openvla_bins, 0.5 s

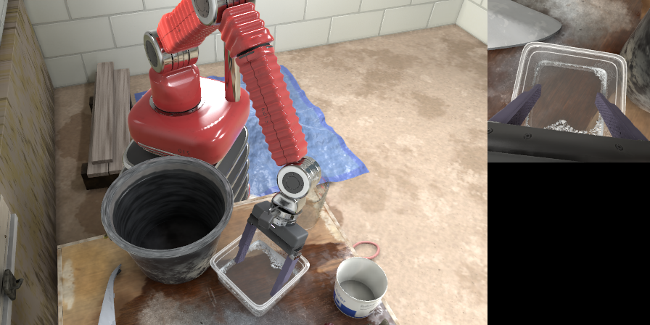R 33 261 1006, -30 85 44, -68 -51 52, 108. Camera 917, 1 -72 -69

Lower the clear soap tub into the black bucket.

126 132 130 126 128 128 249
